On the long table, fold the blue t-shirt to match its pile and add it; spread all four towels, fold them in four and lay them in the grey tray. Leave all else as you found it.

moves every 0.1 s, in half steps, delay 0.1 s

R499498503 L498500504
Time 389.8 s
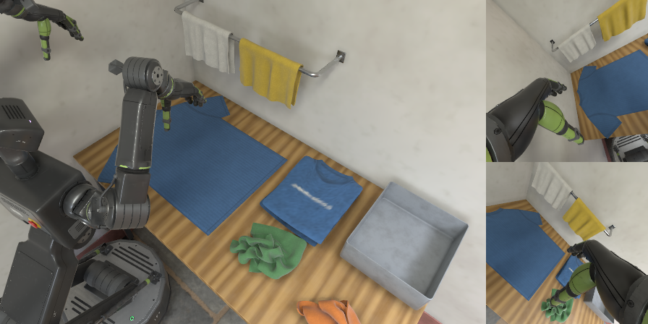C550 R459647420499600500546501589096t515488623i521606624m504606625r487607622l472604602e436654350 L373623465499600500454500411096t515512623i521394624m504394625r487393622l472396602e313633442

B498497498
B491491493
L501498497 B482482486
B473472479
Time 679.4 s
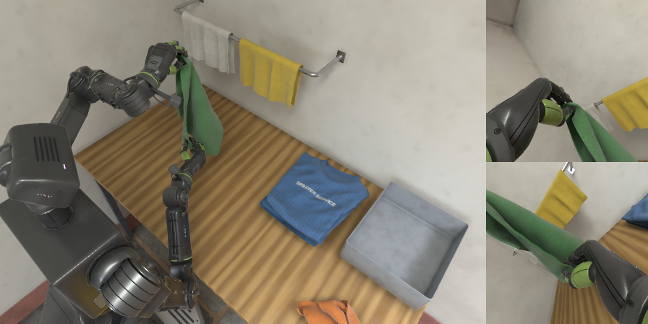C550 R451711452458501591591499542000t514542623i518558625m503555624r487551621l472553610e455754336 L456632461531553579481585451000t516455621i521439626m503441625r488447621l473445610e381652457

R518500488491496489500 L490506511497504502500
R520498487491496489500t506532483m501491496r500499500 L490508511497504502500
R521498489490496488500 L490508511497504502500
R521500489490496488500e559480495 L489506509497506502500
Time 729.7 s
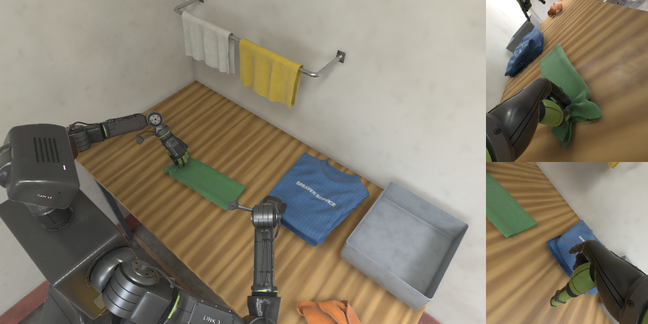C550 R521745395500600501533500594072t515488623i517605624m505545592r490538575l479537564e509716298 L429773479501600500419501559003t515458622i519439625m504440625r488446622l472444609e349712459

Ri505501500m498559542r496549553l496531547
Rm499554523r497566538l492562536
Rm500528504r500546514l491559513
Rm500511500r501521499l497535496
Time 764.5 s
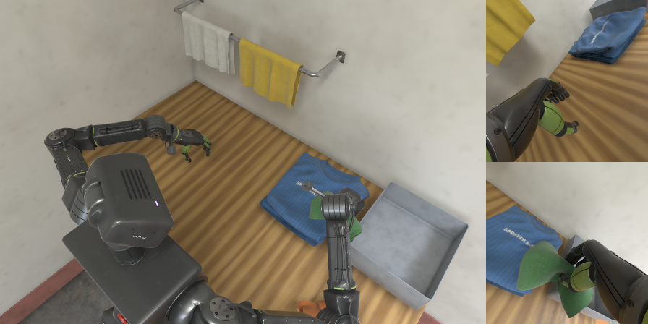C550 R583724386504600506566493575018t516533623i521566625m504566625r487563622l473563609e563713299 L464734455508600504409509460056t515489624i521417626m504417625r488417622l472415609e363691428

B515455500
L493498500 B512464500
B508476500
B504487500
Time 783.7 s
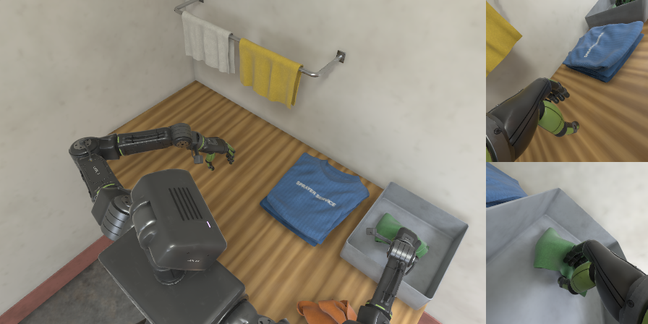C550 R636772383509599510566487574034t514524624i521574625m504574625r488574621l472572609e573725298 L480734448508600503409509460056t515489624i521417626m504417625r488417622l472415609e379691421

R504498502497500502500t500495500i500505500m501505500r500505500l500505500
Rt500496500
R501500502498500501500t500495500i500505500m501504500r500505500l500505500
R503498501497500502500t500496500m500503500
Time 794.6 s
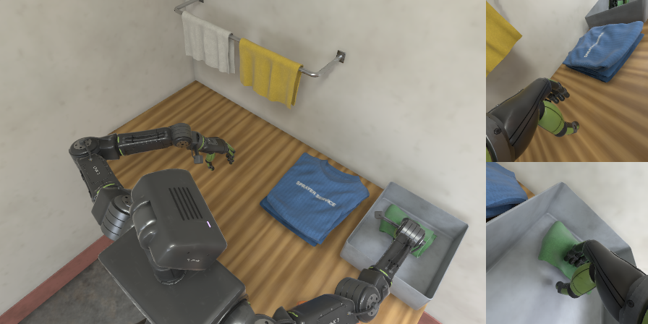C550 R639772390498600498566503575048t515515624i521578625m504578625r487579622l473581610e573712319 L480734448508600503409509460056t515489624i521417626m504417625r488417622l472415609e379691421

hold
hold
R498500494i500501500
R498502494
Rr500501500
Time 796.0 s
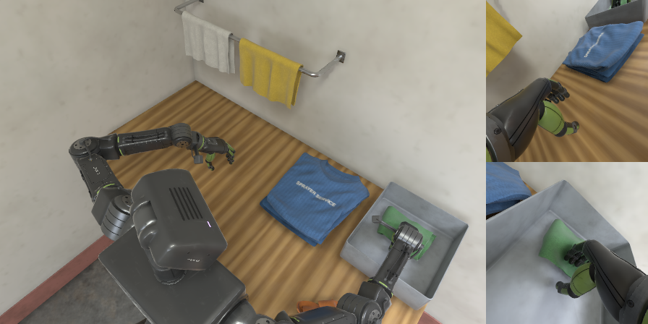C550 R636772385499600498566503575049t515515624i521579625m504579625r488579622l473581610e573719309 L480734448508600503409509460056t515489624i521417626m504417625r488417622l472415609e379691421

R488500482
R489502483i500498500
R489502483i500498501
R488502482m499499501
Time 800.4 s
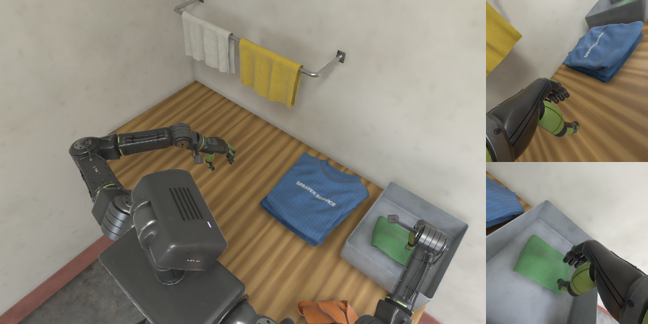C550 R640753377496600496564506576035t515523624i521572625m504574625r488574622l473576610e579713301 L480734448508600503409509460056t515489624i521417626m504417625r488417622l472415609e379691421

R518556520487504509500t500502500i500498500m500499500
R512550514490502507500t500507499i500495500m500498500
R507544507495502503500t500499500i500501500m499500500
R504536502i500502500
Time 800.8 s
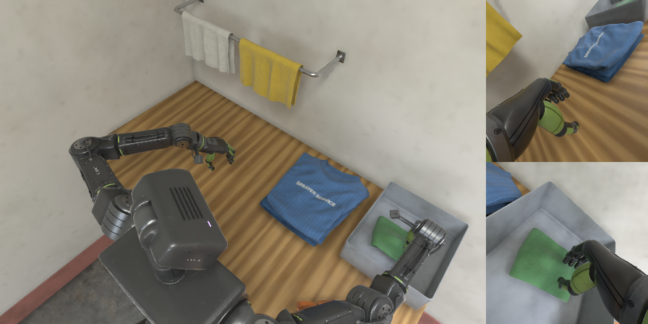C550 R642762380491599490565514575029t515526623i521569625m504572625r488573622l473575610e577708314 L480734448508600503409509460056t515489624i521417626m504417625r488417622l472415609e379691421

R502520499
hold
Rm501500500
hold
hold
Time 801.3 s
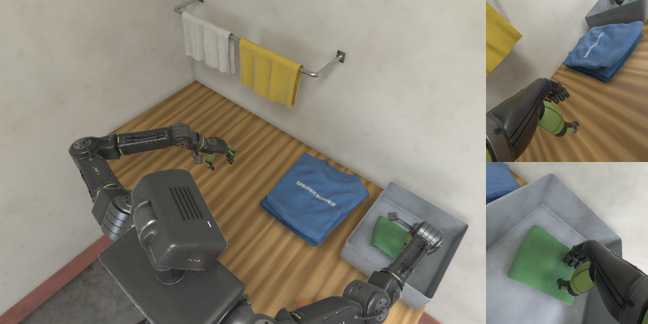C550 R642765380491599490565513574036t515521624i521572625m504572625r488573622l473575610e576708316 L480734448508600503409509460056t515489624i521417626m504417625r488417622l472415609e379691421

R498500497
R498504497
R498504497
R499504498
R499506498
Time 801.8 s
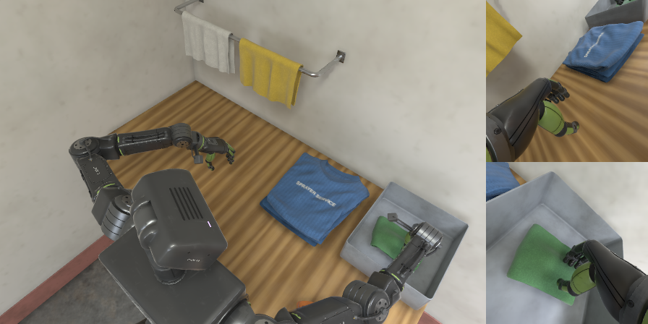C550 R642766380491599490565513574036t515521624i521572625m504572625r488573622l473575610e576708316 L480734448508600503409509460056t515489624i521417626m504417625r488417622l472415609e379691421

R499508498
R498508497
R498508497
R498510497
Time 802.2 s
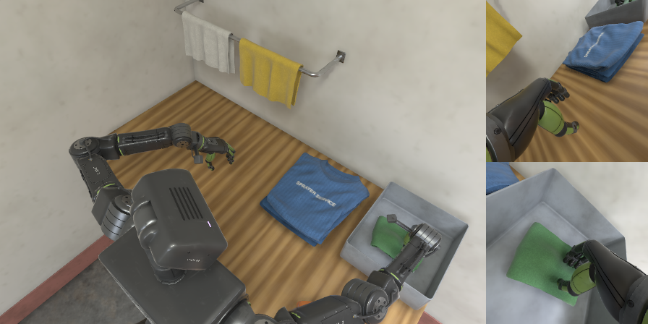C550 R642769380491599490565513574036t515521624i521572625m504572625r488573622l473575610e575708317 L480734448508600503409509460056t515489624i521417626m504417625r488417622l472415609e379691421

R498510497
R498508497498500501500
R498508497
R498508497m499501500
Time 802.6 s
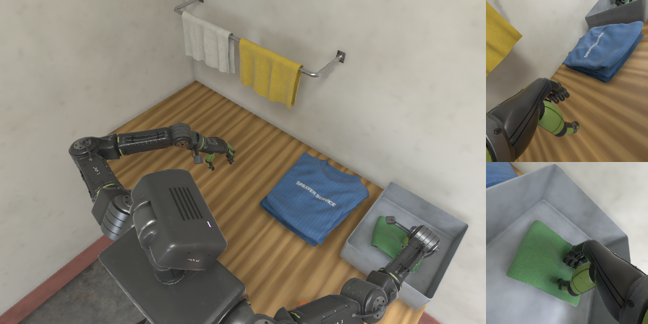C550 R642770380491599490565514574036t515521624i521572625m504572625r488573622l473575610e575708318 L480734448508600503409509460056t515489624i521417626m504417625r488417622l472415609e379691421

R499510496m499501501
R499512496i500501501
R498498497500500500500m500502501
Rm500504501
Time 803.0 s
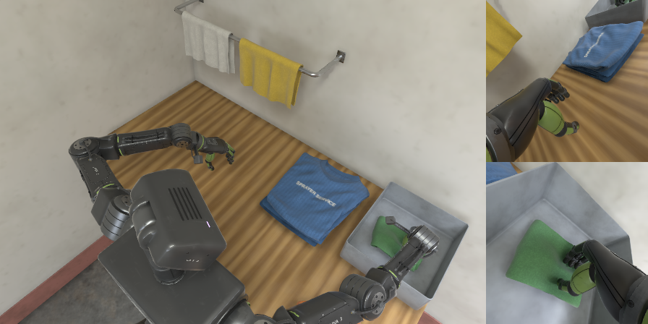C550 R642771380491599490565513574034t515521624i521571625m504570625r488572621l473575610e575708319 L480734448508600503409509460056t515489624i521417626m504417625r488417622l472415609e379691421

Rm500504501
Ri500502500
hold
hold
R497482492502500499500t500499500i500502500m500504501r500501500
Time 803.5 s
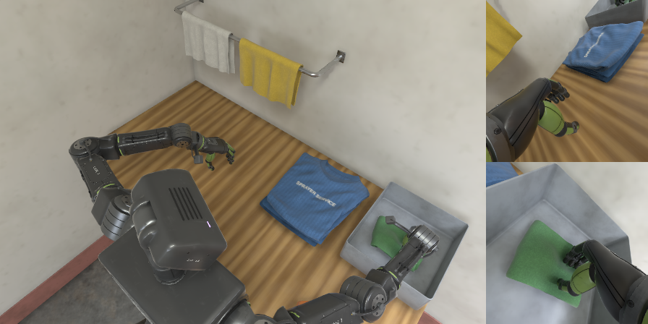C550 R642771380491599490565513575036t515521624i521572625m504572625r488573621l473575610e575708318 L480734448508600503409509460056t515489624i521417626m504417625r488417622l472415609e379691421

R496462491505500497500t500498500i500503500m500505502r500502500l500501500
R493450486508500495500m500504501
R489442483510500493500t500498500m500501500r500502500l500502500
R485434481512498490500m500499499
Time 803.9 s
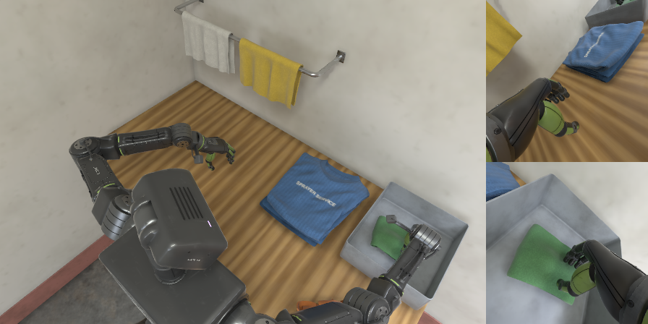C550 R641761378496600495566507575041t515520624i521575626m504577626r488575622l473576610e577713307 L480734448508600503409509460056t515489624i521417626m504417625r488417622l472415609e379691421

R482428476516498487500t500497500i500502500m500500499r500503500l500503500
R475428466517496486500r500502500
R470430458517496486500t500497500i500502500m500502500r500503500l500503500
R464444452517494489500m500502500
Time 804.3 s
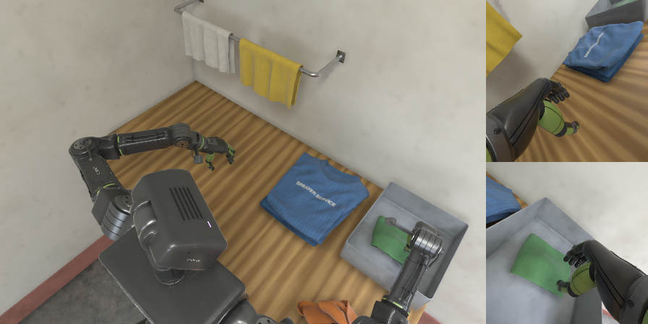C550 R637746373507600507564490576045t515517624i521577626m504577625r488577622l473579610e578718289 L480734448508600503409509460056t515489624i521417626m504417625r488417622l472415609e379691421

R461458451515494490500t500498500i500502500m500502500r500502500l500502500
R460472454512494492500
R460480454510494493500t500498500m500501500r500501500e490498423
R464488456508494495500i500501500m500501500
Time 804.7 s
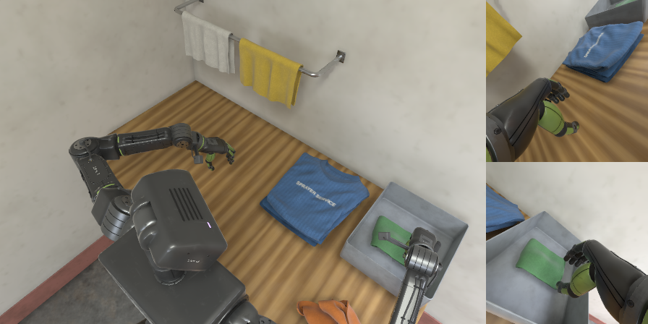C550 R630740364513598516560480578048t515515624i521579626m504578625r488579621l472581610e576719271 L480734448508600503409509460056t515489624i521417626m504417625r488417622l472415609e379691421

R470492462507496496500
R480496477
hold
hold
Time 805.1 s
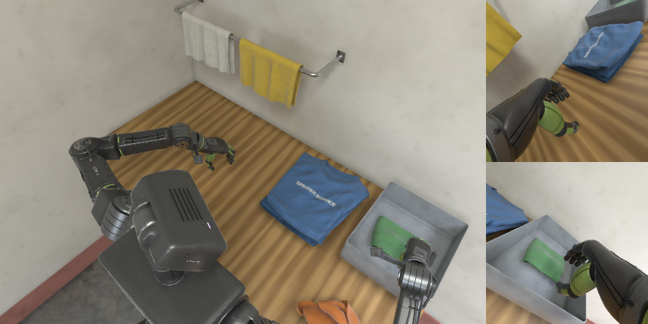C550 R624738358515597520557475578050t515514624i521579625m504579625r488580621l472581610e574719263 L480734448508600503409509460056t515489624i521417626m504417625r488417622l472415609e379691421

hold
hold
hold
R510504508
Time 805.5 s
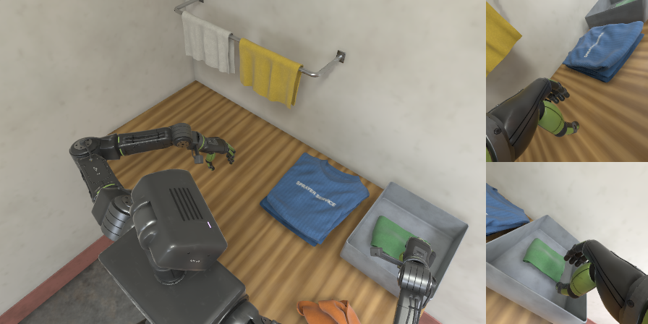C550 R625738358515597520557475578050t515514624i521579625m504579625r488580621l472581610e574719263 L480734448508600503409509460056t515489624i521417626m504417625r488417622l472415609e379691421

R522512519498502504500
R529520529496504505500
R530526531495504503500
R529532529495504503500
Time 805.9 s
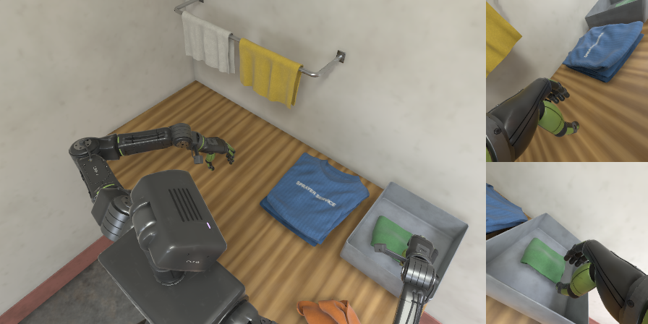C550 R630743364512598517560479578050t515514624i521579625m504579625r488580621l472581610e576720272 L480735448508600503409509460056t515489624i521417626m504417625r488417622l472415609e379691421

R526538526495506503500
R521548522497506502500
R518556517498506501500
R515560512498504501500
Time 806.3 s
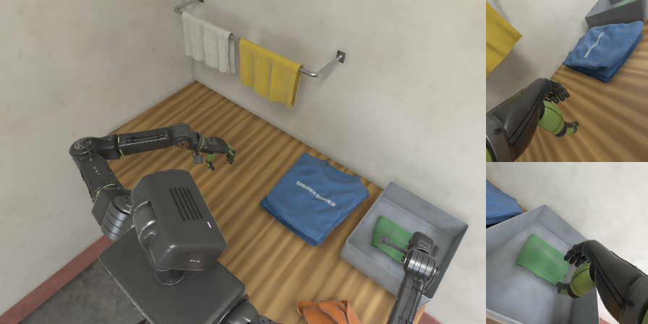C550 R635752368510598514563483576050t515514624i521579625m504579625r488580621l472581610e575723281 L480734448508600503409509460056t515489624i521417626m504417625r488417622l472415609e379691421

R511560510
R506556506500502500500
R502548503500504500500
R504540502
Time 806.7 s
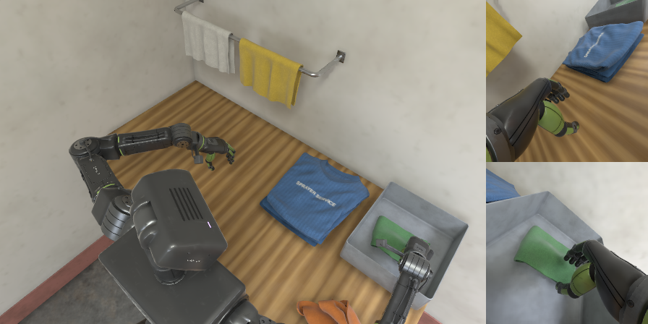C550 R637766370510599513565484574050t515514624i521579625m504579625r488580621l472581610e573726285 L480734448508600503409509460056t515489624i521417626m504417625r488417622l472415609e379691421

R501534502
R500520500
hold
hold
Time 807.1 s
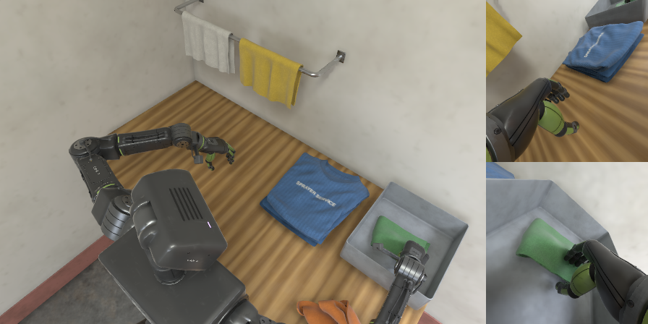C550 R637771371510599513565484574050t515514624i521579625m504579625r488580621l472581610e572728286 L480734448508600503409509460056t515489624i521417626m504417625r488417622l472415609e379691421

hold
hold
R499502498
R499504498
R499504498
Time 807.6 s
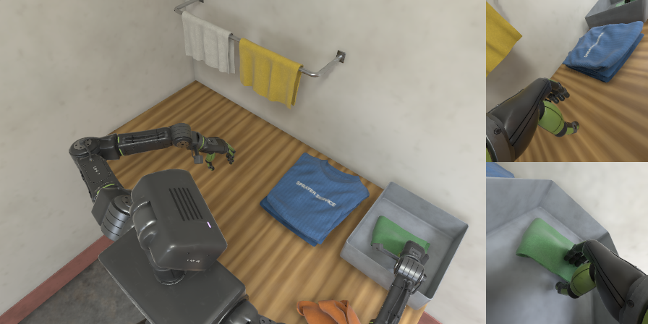C550 R637772371510599513565484574050t515514624i521579625m504579625r488580621l472581610e572728286 L480734448508600503409509460056t515489624i521417626m504417625r488417622l472415609e379691421

R499506498
R499508498
R499508498m501500500
R499508498497500499500
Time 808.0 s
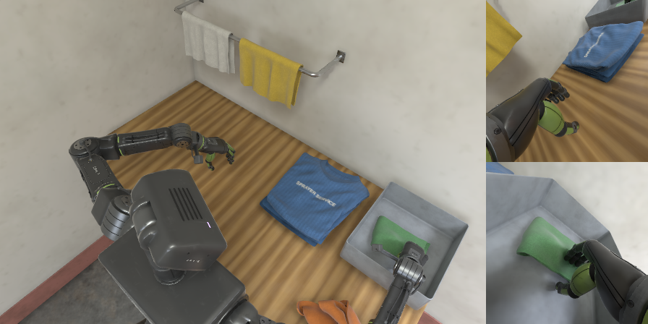C550 R638773371511599513565483574050t515514624i521580625m504579625r488580621l472581610e571728286 L480734448508600503409509460056t515489624i521417626m504417625r488417622l472415609e379691421

R499498498500500500500
hold
hold
R499500498498500501500i500499500
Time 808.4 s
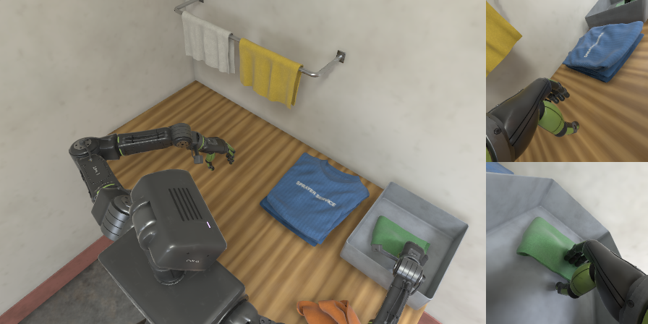C550 R638773371511599513565483574050t515514624i521580625m505579625r488580621l472581610e571728286 L480734448508600503409509460056t515489624i521417626m504417625r488417622l472415609e379691421

Rm500501500
hold
Rt500503500i500497500m499498500r500498500l500498500
R501500497502500499500t501505500m500499500r500494500l500495500
R502502499502498496500t500504500i500496500m500497500r500497500l500499500
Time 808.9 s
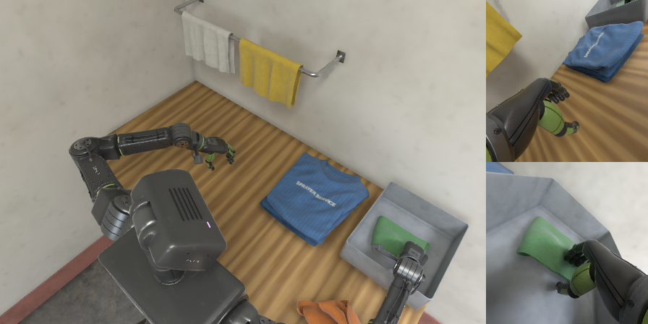C550 R638773371511599513565483574047t515516624i521578626m504578625r488578622l472579610e571728286 L480734448508600503409509460056t515489624i521417626m504417625r488417622l472415609e379691421

R502502499504498495500i500498500m500499500r500495500l500496500
R503502501507500496500t500507499i500495499m500498500r500496500l500496500
R504500502t500504500i500495500m500496500r500497500l500497499
R504500502t500504500i500495500m500496500r500496500l500497499
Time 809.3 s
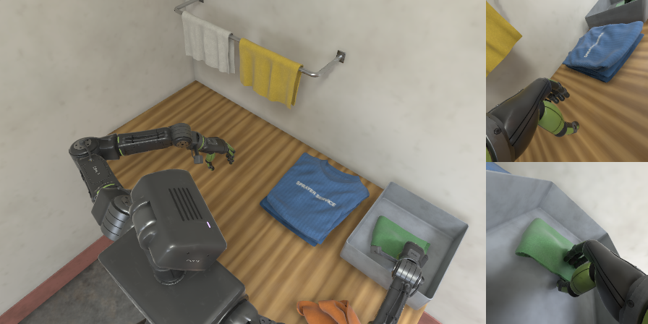C550 R639773372514598517564478574037t515522624i521574625m504574625r488573622l472574609e571729286 L480734448508600503409509460056t515489624i521417626m504417625r488417622l472415609e379691421

R504500502t500502501m500496501l500497500
R504500502t500503500i500495500m500496501r500495500l500495500
R504498502t500504500i500495500m500496501
R504498502t500505500i500495500m500495500r500495500l500495500
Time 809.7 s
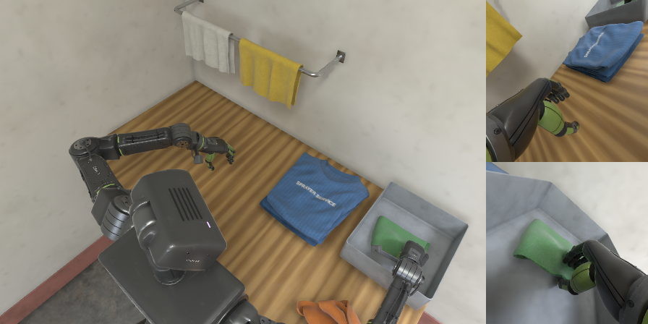C550 R639773373514598517564478574029t515525624i521569625m504569625r488568621l472570609e571729287 L480734448508600503409509460056t515489624i521417626m504417625r488417622l472415609e379691421

Ri500495500m500495500
R503500501t500502500i500498500m500499500r500495500l500495500
R504500502t500507498i500495499m500497499r500495500l500495500
R504500502t501513496i500492498m500496499
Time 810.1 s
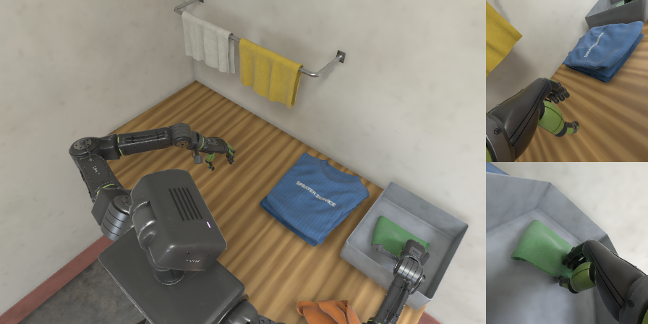C550 R640773374514598516564478574020t516530624i521565625m504565625r488562622l472564609e571728288 L480734448508600503409509460056t515489624i521417626m504417625r488417622l472415609e379691421

R504498502t501514496r500497500
R504498502
Ri500496499m500498500r500498500l500499500
R500500500t500505499i500496499m500497500l500498500
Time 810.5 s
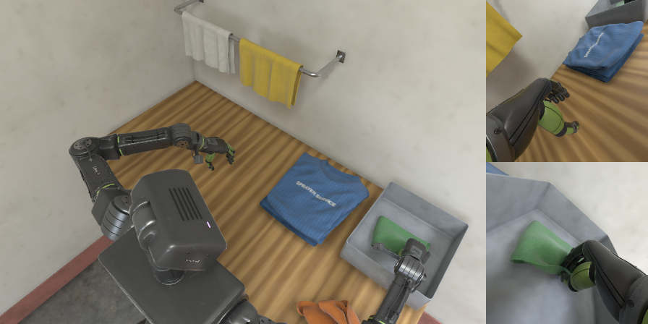C550 R641772374514598516564478574007t516539622i521559624m504562624r488559622l472562609e572728290 L480734448508600503409509460056t515489624i521417626m504417625r488417622l472415609e379691421

hold
Rr500498500l500498500
Rt500506498i499496499m500497499r500498500l500498500
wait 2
Ri500496499r500499500
Rt501506498
Rl501499500
Rt501507498m500498500r500498500
Ri500496499
hold
Rt501507498i500495499l500499500
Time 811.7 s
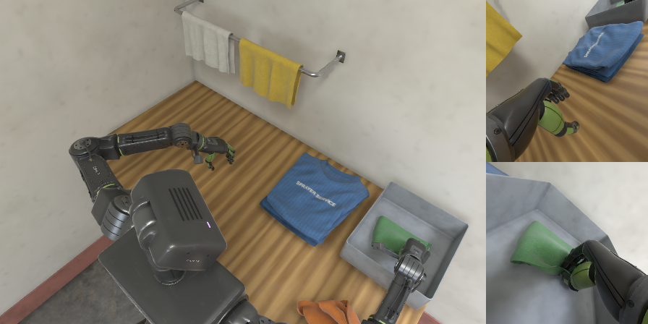C550 R641772374514598516564478574004t516539622i521557624m504559624r488556622l473557609e572728290 L480734448508600503409509460056t515489624i521417626m504417625r488417622l472415609e379691421

Rm500498499
Rt501508498r500498499
R501494497l500499500
R501488497501500497500m500497500
R502482499t501508497i499495498l500499500
R500478500503500498500r500499500l500499500
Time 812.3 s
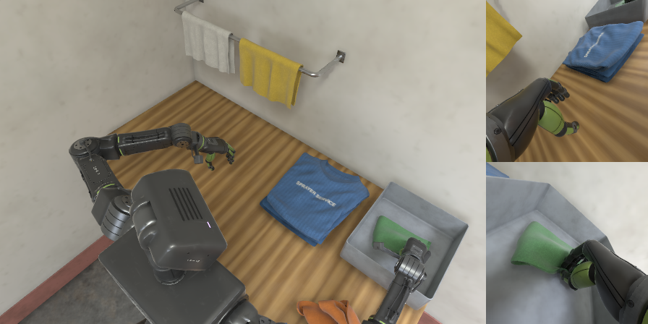C550 R641770374515597517564477574001t516541622i521557624m504557625r488555621l473556609e572728289 L480734448508600503409509460056t515489624i521417626m504417625r488417622l472415609e379691421

R500472500t501508497i500494498m500497499l500499500
R499472498503502498500r500499500
R500468500m500498499
R499470498503500498500i499495499
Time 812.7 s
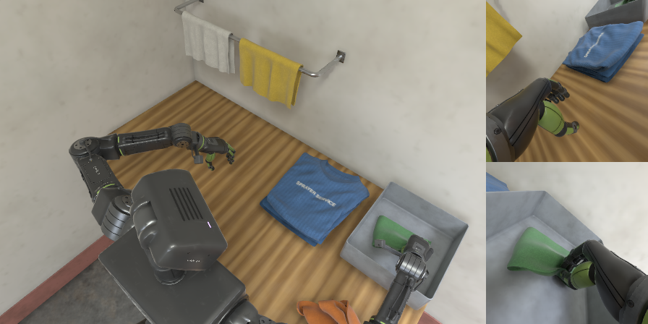C550 R641764375517597519564475573001t516541622i521556624m504557624r488554621l473556609e572727288 L480734448508600503409509460056t515489624i521417626m504417625r488417622l472415609e379691421

R502472499
R499478498502500499500
R500478500t501509497i500494498m500498499r500499500l500499500
R500482500501500497500
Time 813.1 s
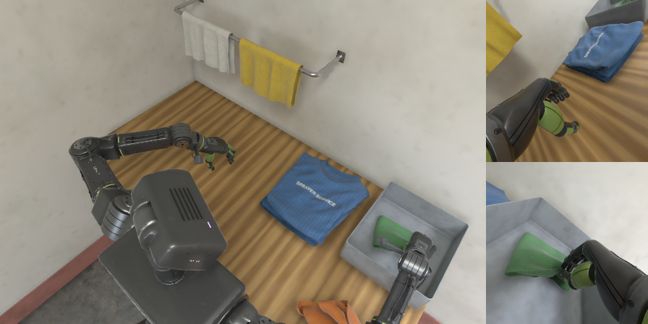C550 R641760375518596520564473572001t516540623i520556625m504556624r488553621l473555609e573726287 L480734448508600503409509460056t515489624i521417626m504417625r488417622l472415609e379691421

R500488500
R499494498502500499500
hold
hold
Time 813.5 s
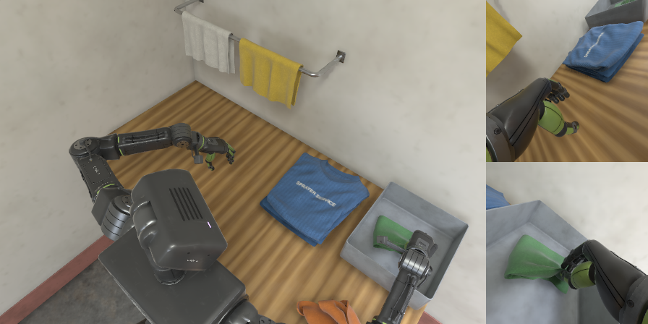C550 R642759375519596521563472572001t516541623i521556625m504556624r488553621l472555609e573726287 L480734448508600503409509460056t515489624i521417626m504417625r488417622l472415609e379691421

R496484501502500499500
R491470504
R489462505503500498500
R489460505503500498500
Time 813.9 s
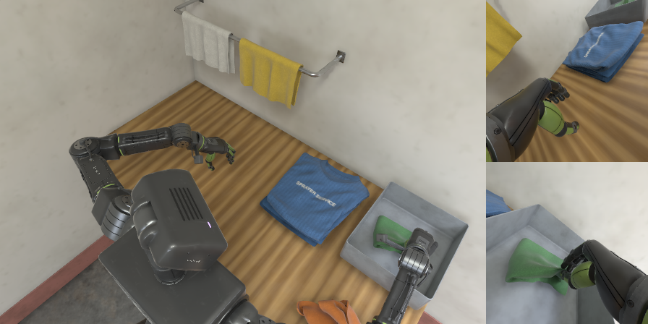C550 R640754376520596522563470572001t516541623i521556625m504556624r488553621l472555609e573725286 L480734448508600503409509460056t515489624i521417626m504417625r488417622l472415609e379691421

R491462504503500498500
R491460504503500498500
R492458505503500498500
R491456504503500498500
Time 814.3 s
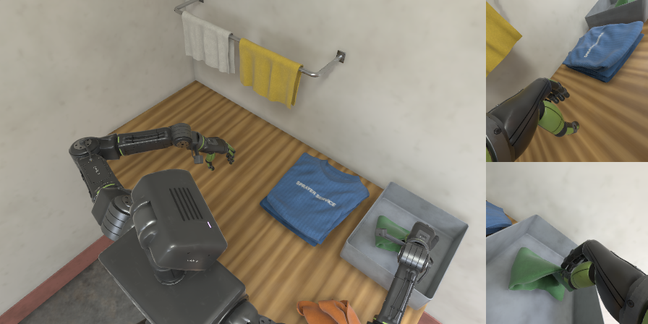C550 R638745378521595524563467571001t516541623i521556625m504556624r488553621l472555609e574724286 L480734448508600503409509460056t515489624i521417626m504417625r488417622l472415609e379691421

R491454504505500497500
R491454504505500497500
R491454504505500497500
R492452503502498496500
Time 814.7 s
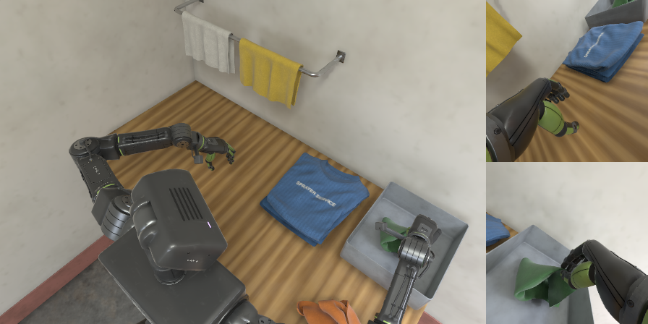C550 R637736379524593527562464570001t516541623i521556625m504556624r488553621l472555609e575723286 L480734448508600503409509460056t515489624i521417626m504417625r488417622l472415609e379691421

R494448502504498495500
R493444500507498496500
R492444498507498496500
R492440498507498496500
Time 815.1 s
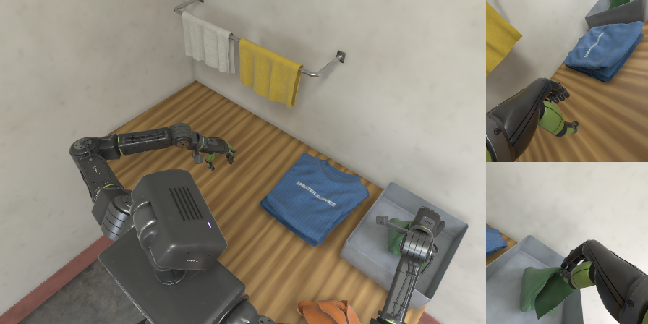C550 R636725380526591531559459569001t516541623i521556625m504556624r488553621l472555609e577720286 L480734448508600503409509460056t515489624i521417626m504417625r488417622l472415609e379691421

R492438498508498495500
R493438497507498493500
R493436497507498493500
R491432497508498495500
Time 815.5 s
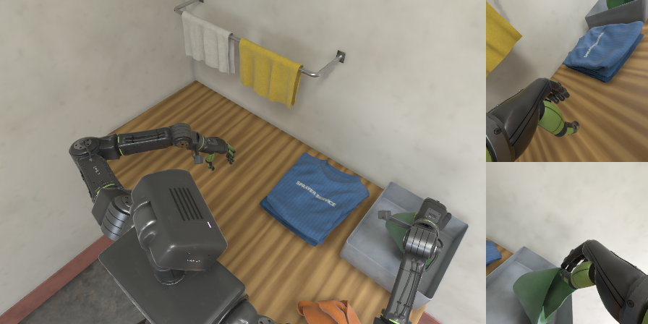C550 R635712380530588536556453568000t516541623i521556625m504556624r488553621l472555609e579717286 L480734448508600503409509460056t515489624i521417626m504417625r488417622l472415609e379691421

R490430495508498495500
R491430494507498493500
R490430495509498492500
R488428496509496492500
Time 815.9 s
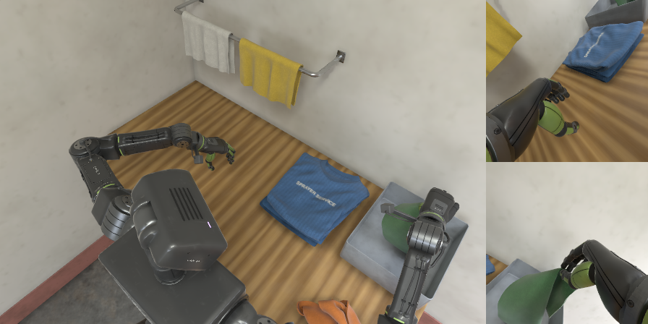C550 R633695380534583543552445565000t516541623i521557625m504556624r488553621l472555609e580713287 L480734448508600503409509460056t515489624i521417626m504417625r488417622l472415609e379691421

R485424495510496493500
R484420494508496495500
R480414492508496495500
R477416491508494495500
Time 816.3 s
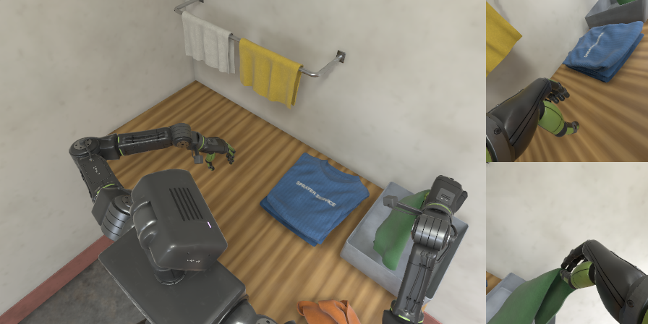C550 R629677380536579549547439563000t516541623i521557625m504556624r488553621l472555609e583708289 L480734448508600503409509460056t515489624i521417626m504417625r488417622l472415609e379691421

R486446493507496496500
R495480496
hold
hold
